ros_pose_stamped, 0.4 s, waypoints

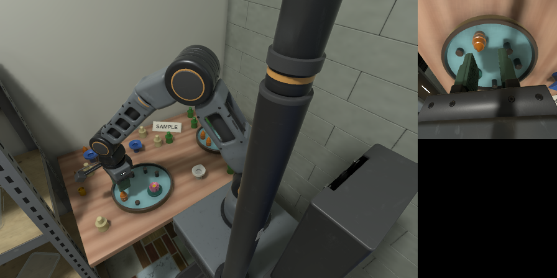R 380 271 85, 1 0 -100, 99 13 1, 33. Base. Camera -174 357 704, 59 -48 -65, -61 -79 4
pose: {position: {x: 0.3797, y: 0.2710, z: 0.0854}, orientation: {x: 0.659, y: 0.752, z: 0.005, w: 0.004}}
gripper: {position: 0.0326}
base: {forward: 0.0000, left: 0.0000, turn_left: 0.000}

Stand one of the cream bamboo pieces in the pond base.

pose: {position: {x: 0.4686, y: 0.3026, z: 0.0903}, orientation: {x: 0.820, y: 0.573, z: 0.006, w: 0.001}}
